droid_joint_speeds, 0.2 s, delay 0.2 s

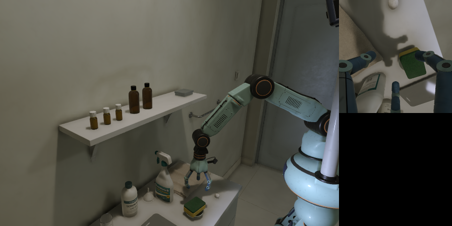R joints -41 54 84 -3 38 -74, 426 392 120, -1 2 -100, -46 89 2, 85, tips 0 -51 147, 43 25 147, -44 25 146. Torso joints 320. Camera -11 1194 809, 58 -75 -33, -79 -62 1

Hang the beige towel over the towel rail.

[0.22, -0.08, 0.19, -0.05, -0.11, 0.53, 0.41, 0.000, 0.000, 0.000, 0.000, 0.000, 0.000, 0.000, 0.000, 0.000, 0.000]
